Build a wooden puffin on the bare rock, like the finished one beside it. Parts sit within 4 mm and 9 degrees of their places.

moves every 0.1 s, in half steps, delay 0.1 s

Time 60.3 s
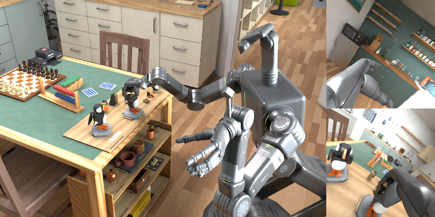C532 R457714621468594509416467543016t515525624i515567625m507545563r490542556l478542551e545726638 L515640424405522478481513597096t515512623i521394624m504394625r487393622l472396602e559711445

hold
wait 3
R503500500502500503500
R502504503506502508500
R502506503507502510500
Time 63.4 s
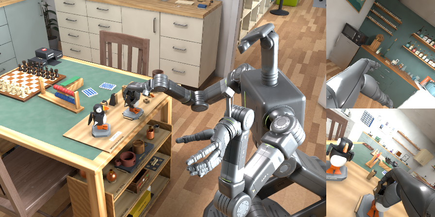C532 R457720622462591514418460541016t514525624i515567625m507545563r490543555l478542551e550730640 L515640424405522478481513597096t515512623i521394624m504394625r487393622l472396602e559711445

Rt500499500i500502500
R503498500t500498500i500502500
Rt500497500i500502500
Rt501492500i500508500m500499504r500499504l500498503
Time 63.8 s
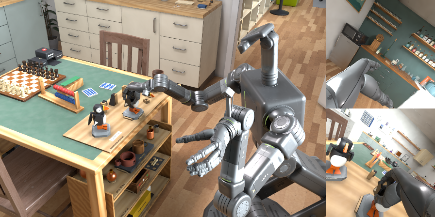C532 R457720622462591514418460541019t514523624i515570625m507545563r490543555l478542551e550730640 L515640424405522478481513597096t515512623i521394624m504394625r487393622l472396602e559711445

Ri500508500m500498507l500499503
Rm500498507r500498507l501498505
Rm499500506r500499504l501500503
Ri500501500m499501504l500500503
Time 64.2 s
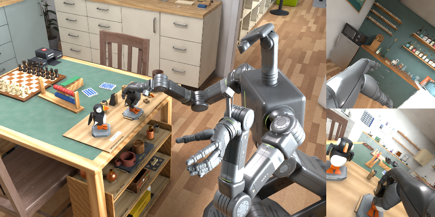C532 R457720622462591514418460541030t514515624i515578625m507543569r490541560l478540554e550730640 L515640424405522478481513597096t515512623i521394624m504394625r487393622l472396602e559711445

R504484499m500501503r500500502l500500502
R509464498r500500502
R515436496r500500502l500500501
R516416495t501499500i500501500r500500502l500500501
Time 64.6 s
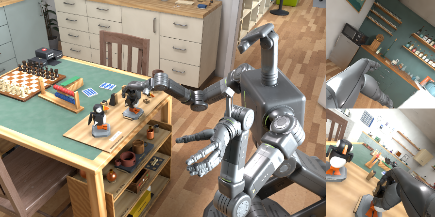C532 R457717622462591514418460541031t514515624i515579625m506544574r490540564l478540558e549729640 L515640424405522478481513597096t515512623i521394624m504394625r487393622l472396602e559711445

R486426505499500496500i500502500
R445456520498500491500
R413488534499500488500t500499500
R403508540499500488500l501499501e459452488
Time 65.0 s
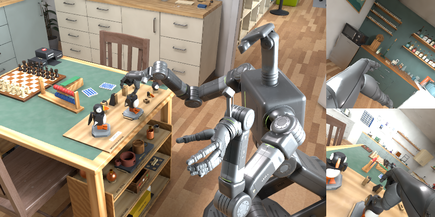C532 R454703623465593514417462542033t515514624i515580625m506544574r490540566l478540558e540721637 L516640424405522478481513597096t515512623i521394624m504394625r487393622l472396602e559711445

R401522541498500491500e462452486
R405530540498500491500
R421546534500500493500
R441562524499502496500
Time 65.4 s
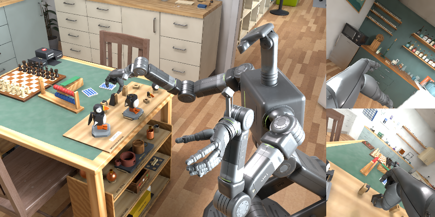C532 R434707631473595513414470542033t515513624i515580625m506544574r490540566l479539559e532711634 L515640424405522478481513597096t515512623i521394624m504394625r487393622l472396602e559711445

R466560515
R484548509
R495528504
hold
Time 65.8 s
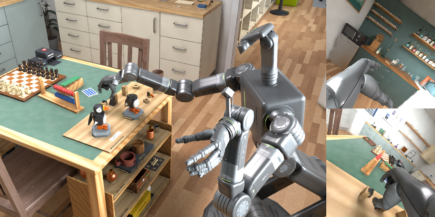C532 R425719634475596513414472543033t515513624i515580625m506544574r490540566l479539559e530710631 L515641424405522478481513597096t515512623i521394624m504394625r487393622l472396602e559711445

hold
hold
hold
R500514503
R495530504
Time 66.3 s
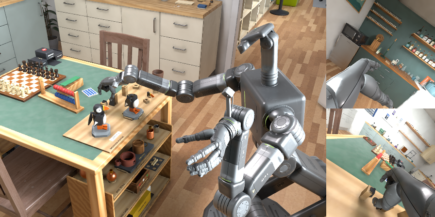C532 R425720634475596513414472543033t515513624i515580625m506544574r490540566l479539559e531710631 L515640424405522478481513597096t515512623i521394624m504394625r487393622l472396602e559711445

R494540505
R494538505t500503500i500497500
R496532505t500508500i500492500
R497522502t500512500i500488500
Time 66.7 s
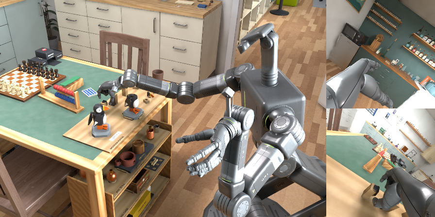C532 R423728635475596513414472543033t515514624i515580625m506544574r490540566l479539559e531712630 L515640424405522478481513597096t515512623i521394624m504394625r487393622l472396602e559711445

R498514501t500511500i500488500
Rt500508500i500494500
Rt500499500i500497499
R501500502t500506498i501491497m500500499r500500498l500500499
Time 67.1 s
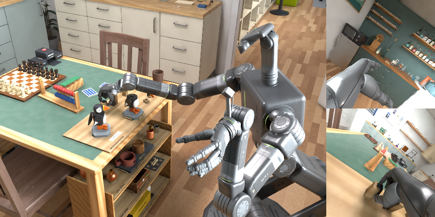C532 R423731635475596513414472543017t515524625i515569626m506544574r490540566l479539559e532713630 L515640424405522478481513597096t515512623i521394624m504394625r487393622l472396602e559711445

Rt501513497i502485496m500500497r500500497l501500497
Rt501516496i502484496
R503496500t501517496i502484496m500500497r500500497l501501497
R503478500m500500497r500500497
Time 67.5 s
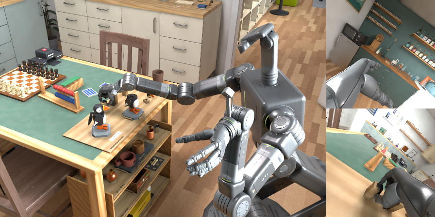C532 R423731636475596513414472543016t515524624i515567625m507544571r490540563l479539557e532713630 L515640424405522478481513597096t515512623i521394624m504394625r487393622l472396602e559711445

R503456500m500500497l500500498
R508426501m500500497r500500497l500500498
R518412501
R541414505t502517496m500500497r500501497l500501498
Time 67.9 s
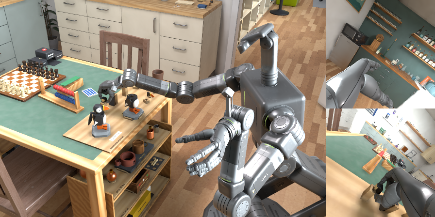C532 R423724636475596513414472543016t515524624i515567625m507544568r490540560l479540554e530711630 L515640424405522478481513597096t515512623i521394624m504394625r487393622l472396602e559711445

R563428508e515504536
R588456512m500500497r500501498l500501498e533524548
R604478513e548538552
R612498514499502498500
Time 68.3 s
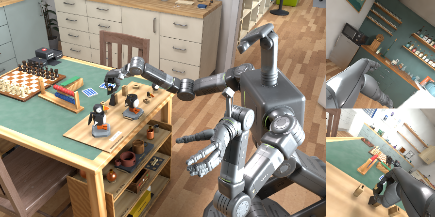C532 R435709637474596513414471543015t515525624i515567625m507544565r490541557l478541552e534711637 L515641424405522478481513597096t515512623i521394624m504394625r487393622l472396602e559711445

R612508514m500501499r499501499l500501499
R606514511
R592514507
R559520496500502497500
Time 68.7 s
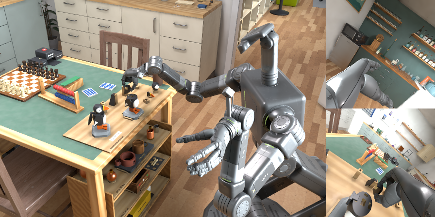C532 R457710640474596513415471544016t515525624i515567625m507545563r490542556l478542551e546721647 L516640424405522478481513597096t515512623i521394624m504394625r487393622l472396602e559711445

R525522487
R505516486
hold
hold
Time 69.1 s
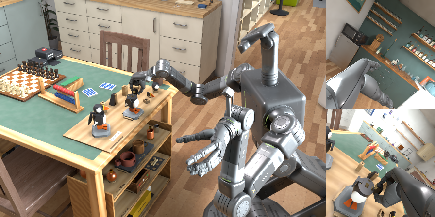C532 R464714638475596513415472544016t515525624i515567625m507545563r490542556l478542551e551725648 L515640424405522478481513597096t515512623i521394624m504394625r487393622l472396602e559711445

R503498500
hold
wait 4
R502500499501500504500
R502502496503498508500
